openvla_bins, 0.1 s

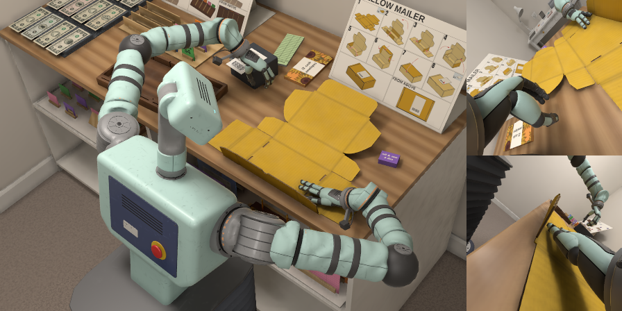R 248 153 1853, -16 56 81, -66 -67 34, 28, tips 47 87 62, 22 123 78, 4 133 80. L 82 -223 2043, 14 68 72, -92 -18 35, 30, tips 13 -18 105, 18 -61 105, 4 -61 105. Base. Camera 2230, -8 -69 -72

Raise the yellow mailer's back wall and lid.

128 128 128 128 128 128 81 128 128 128 128 128 129 128 128 128 131 122 137 127 121 115 95 128 128 128 128 128 128 128 128 128 128 128 128
